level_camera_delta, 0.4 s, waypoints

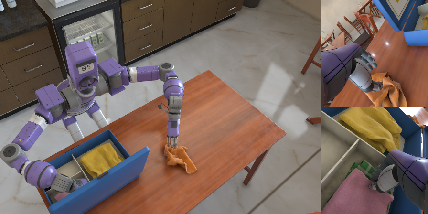R -371 1451 625, -18 97 -13, 78 22 59, 0, tips 15 36 125, 21 51 126, 4 50 126, -13 47 122. L 96 1343 883, 0 100 -8, 5 8 100, 40, tips 15 -19 124, 21 -74 125, 4 -75 125, -13 -75 122. Base. Camera 1486, 3 77 64, 100 -3 0

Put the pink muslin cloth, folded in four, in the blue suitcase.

R503500502502500497500t502514495i500492497m500494497r500500500 L500500500t500500500i500500500m500500500r500500500 B500500500
